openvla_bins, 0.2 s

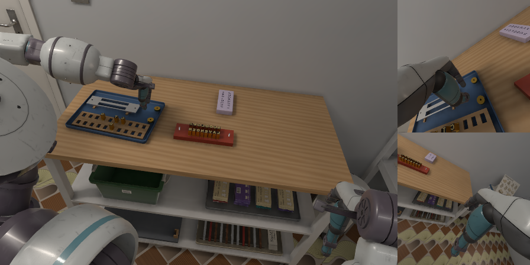R 318 216 662, -6 72 69, 43 -61 67, 119, tips 21 -13 152, 30 130 154, 6 130 155. L -228 -128 1185, -4 69 72, -16 71 -69, 8, tips 21 -38 153, 24 -78 154, 9 -55 93. Base. Camera 831, 6 -72 -69

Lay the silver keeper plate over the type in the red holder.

128 128 128 128 128 128 255 128 128 128 128 128 128 128 128 128 93 116 136 125 130 131 17 128 128 128 128 128 128 128 128 128 128 128 128
